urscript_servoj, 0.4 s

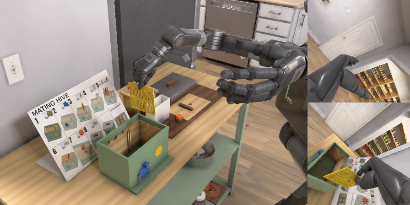R joints 86 52 -69 96 71 -62 2, 579 -228 302, 30 -11 -95, 76 63 17, 0, tips 15 39 124, 17 51 126, 6 45 63, -10 43 56, -22 42 51. L joints 6 124 27 119 -130 57 4, 467 349 668, 93 -32 15, -34 -93 16, 96, tips 15 12 123, 21 -106 124, 4 -106 125, -13 -107 122, -28 -104 102. Torso joints 371. Camera 655 825 889, -10 -84 -53, -99 12 0
servoj([1.4981, 0.9040, -1.2059, 1.6809, 1.2402, -1.0819, 0.0331]) # right
rq_move(255) # right
set_thumb([0.015, 0.039, 0.124]) # right
set_index([0.017, 0.051, 0.126]) # right
set_middle([0.006, 0.045, 0.063]) # right
set_ring([-0.010, 0.043, 0.056]) # right
set_little([-0.022, 0.042, 0.051]) # right
servoj([0.0991, 2.1706, 0.4784, 2.0705, -2.2756, 0.9894, 0.0771]) # left
rq_move(0) # left
set_thumb([0.015, 0.012, 0.123]) # left
set_index([0.021, -0.106, 0.124]) # left
set_middle([0.004, -0.106, 0.125]) # left
set_ring([-0.013, -0.107, 0.122]) # left
set_little([-0.028, -0.104, 0.102]) # left
set_torso([0.371])

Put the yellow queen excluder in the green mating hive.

servoj([1.5148, 0.7257, -1.2681, 1.6176, 1.1321, -1.0630, 0.1784]) # right
set_thumb([0.017, 0.055, 0.118]) # right
set_index([0.020, 0.035, 0.118]) # right
servoj([0.1019, 2.1758, 0.4815, 2.0628, -2.2652, 0.9860, 0.0699]) # left
set_torso([0.368])
